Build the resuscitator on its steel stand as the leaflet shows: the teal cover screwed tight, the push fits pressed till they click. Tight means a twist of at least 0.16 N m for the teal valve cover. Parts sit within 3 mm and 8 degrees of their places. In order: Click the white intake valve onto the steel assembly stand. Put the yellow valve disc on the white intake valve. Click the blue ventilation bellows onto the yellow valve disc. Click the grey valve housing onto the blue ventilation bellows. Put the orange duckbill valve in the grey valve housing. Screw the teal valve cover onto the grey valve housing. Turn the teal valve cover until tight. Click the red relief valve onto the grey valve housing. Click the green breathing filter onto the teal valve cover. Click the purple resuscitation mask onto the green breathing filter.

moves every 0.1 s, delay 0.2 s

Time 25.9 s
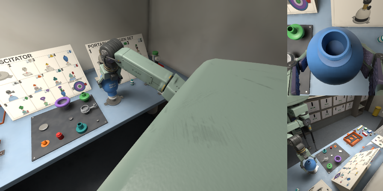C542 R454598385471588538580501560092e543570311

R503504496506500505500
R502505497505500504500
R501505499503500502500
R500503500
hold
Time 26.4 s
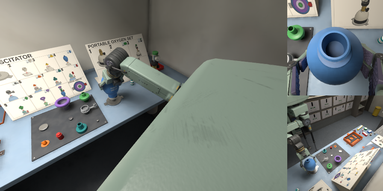C542 R456600383464581546580501559092e550576306

hold
R499504501
R499508501
R499511502
R499514502
R499515502
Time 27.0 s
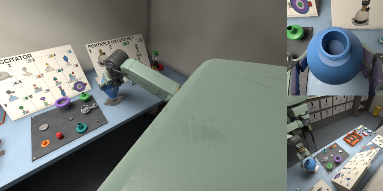C542 R456601384464581547580501559092e550577306

R499514501
R500510501
R500506501
R501502500
R501498500
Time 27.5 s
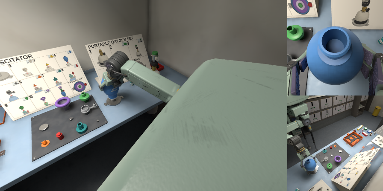C542 R455601384464580548580501560092e550577306

hold
R501497500500500500500
hold
hold
R500499500500500500528
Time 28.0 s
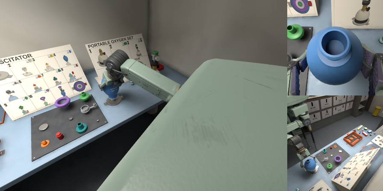C542 R456601383464581547580501560092e550576306

hold
R503494496
R506488492
R510478487
R512472482500501500460e509490490
R508475473500504500460
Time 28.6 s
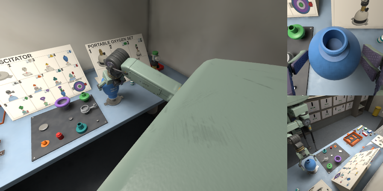C542 R457599382464581547580501560112e551575305

R502483465500509500460
R491498460499514500460
R483512461499517499460
R473521467499519499468
R468523474499519500500
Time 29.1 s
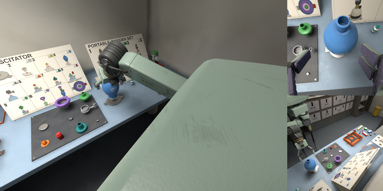C542 R459588368470580551587501550097e555568300

R467521484499518500500
R466520491499519500500
R463520498499519500500
R461521501499518500500
R461520503500515499500
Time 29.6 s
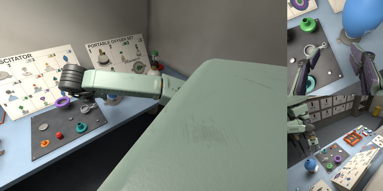C542 R444599356489581558598501517066e540559311

R464518503500512499500
R472514503500508500500
R481509502500505501500
R491504501
R497501500
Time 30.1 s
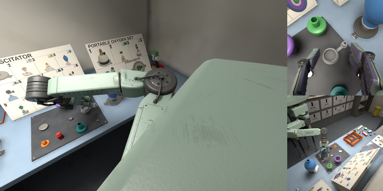C542 R425609357505581558600500492066e513558324

hold
hold
R500508500
R501515500
R501521499
R501522499500501500500
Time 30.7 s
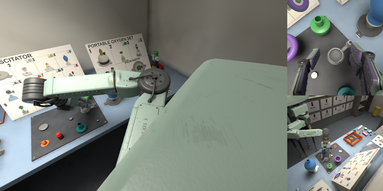C542 R423612357505581558600500491066e510560325

R500519499
R500513500500500500472
R500507500
hold
hold
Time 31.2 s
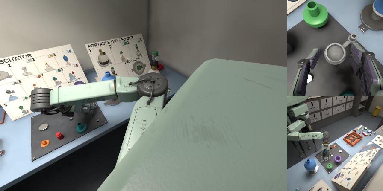C542 R423620357506581558599500490066e510563326

hold
hold
hold
hold
R500492500500500500490
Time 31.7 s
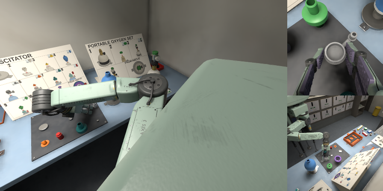C542 R423621357505581558600500490045e510564326

R500482500
R501471500
R501463501
R503456503
R506452505500501499500
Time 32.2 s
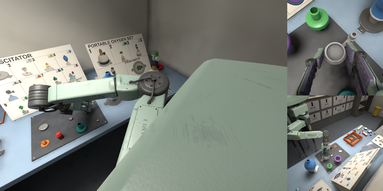C542 R423612357505581558600501490045e511558324

R510451508
R515451511
R519453514501500500500
R521456516
R526460520
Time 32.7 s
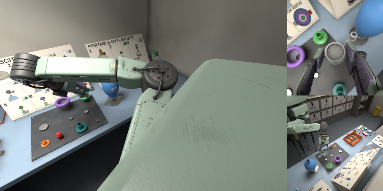C542 R427590360506581558599500489045e514549321

R531466524501501500500
R535476527
R538484529
R534493526e519508494
R528498522
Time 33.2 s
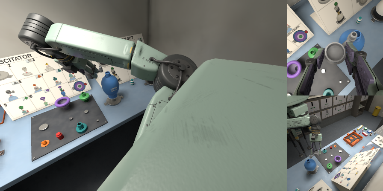C542 R444570373506581558599500489045e526544314

R521501516501501499500
R516501511
R507501506
hold
R500500500
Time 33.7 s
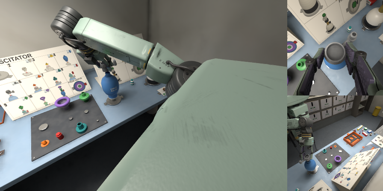C542 R455569381507581559599500488045e531547312

hold
hold
hold
R500505500
R500510500499500501500
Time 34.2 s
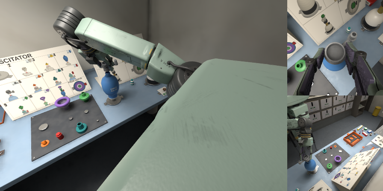C542 R456569382507580559599500488045e531547312

R500511500
R500510500
R500511499
R500513499
R500509500
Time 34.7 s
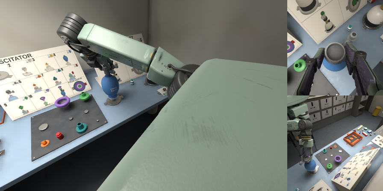C542 R456573382507581558599501488045e532549313

hold
hold
hold
R500504501
R500508501
R500512502
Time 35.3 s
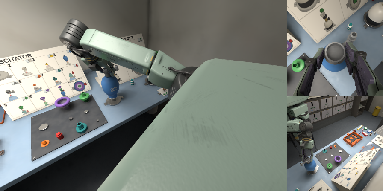C542 R456577382507581558599500488045e533551313

R500515503
R500516502
hold
R500511502
R500507501
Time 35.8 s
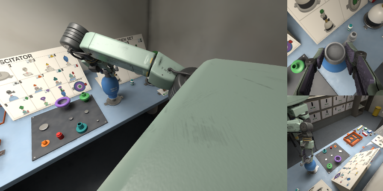C542 R455577383507579560599501488045e533551314

R500502501
R500499500
R500498500
hold
hold
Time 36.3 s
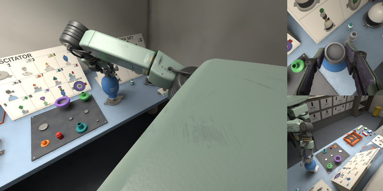C542 R456577382507581558599500488045e533551313

R500499500500499500518
hold
R500495496
R499488491
R497479483
R494476477498498499469
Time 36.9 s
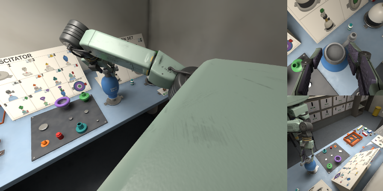C542 R456576381506581559599500489063e533549312

R484487471495494498500
R474504467493490497500
R467518465491487497500
R465524465490486497500
R466526468490486497500
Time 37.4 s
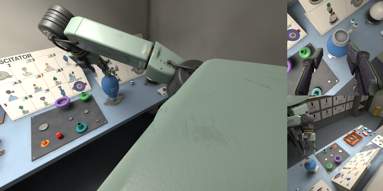C542 R450569369504584555600498496049e530545312

R466526469490485496500
R467525469489485496500
R467525469489485497500
R469524471490485497500e476515514
R468524471490484497500
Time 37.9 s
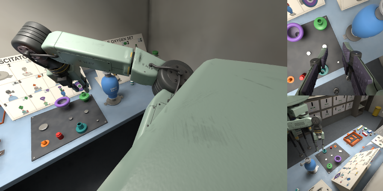C542 R432582351498592539597492523032e520549318

R468524470489485496500
R468524470490485496500
R467525468490485497500
R466526468490485497500
R466525469490486497500
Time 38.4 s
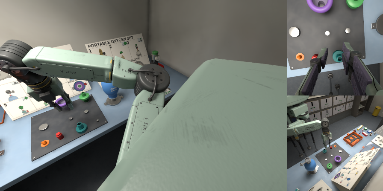C542 R416595336496598521586493550032e506555325

R467525469491487497500
R470523471493490498500
R475519476494492499500
R482514483496494499500
R487510488497496500500
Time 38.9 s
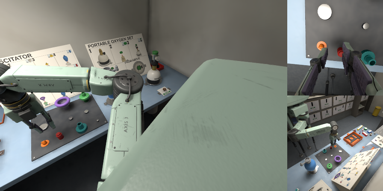C542 R398608319499600504572498570032e488562328

R493505493
hold
hold
hold
R500509500500502500500
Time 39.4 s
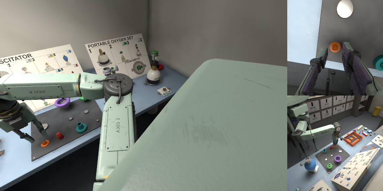C542 R393612314500600500567500574032e481565328

R500517499500503500500e501512502
R500519499500503500500
R500515499500503500477
R500510500
hold
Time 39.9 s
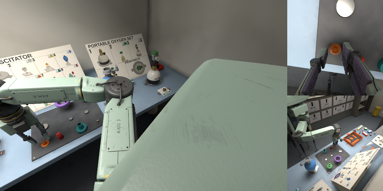C542 R393618313500600499570501572032e481569329

R500501500
hold
hold
hold
R500500500500500500494
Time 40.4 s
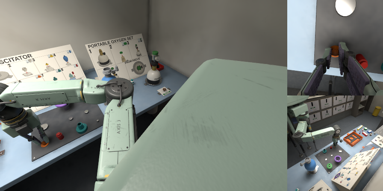C542 R393621313500600500571500571015e481570329

hold
hold
R500491500
R501481501
R506471507
R513467514500501500500
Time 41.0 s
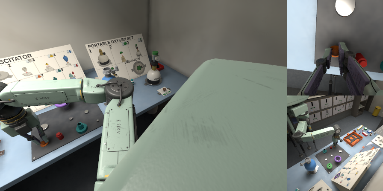C542 R393618313500600500571501571015e481570329

R520465523e522471495
R526467530500502499500e527470494
R530468534500502499500
R531470534500502500500
R530471534500502500500
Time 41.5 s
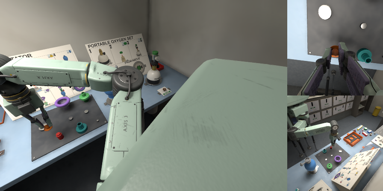C542 R402601324500600500572500569015e489558327

R531470534501502499500
R530469534501503499500
R531470534
R531470534500502500500
R531470535500503500500
